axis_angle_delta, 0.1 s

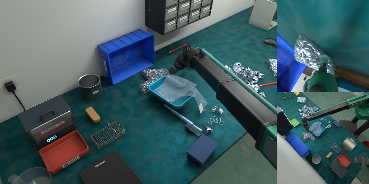R 912 421 12, -9 58 -81, -51 -73 -46, 40. Camera -63 425 798, 72 12 -68, 13 -99 -4

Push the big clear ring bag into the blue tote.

position: -0.1 2.5 0.0; rotation: 0.14 -0.29 0.95 1.9
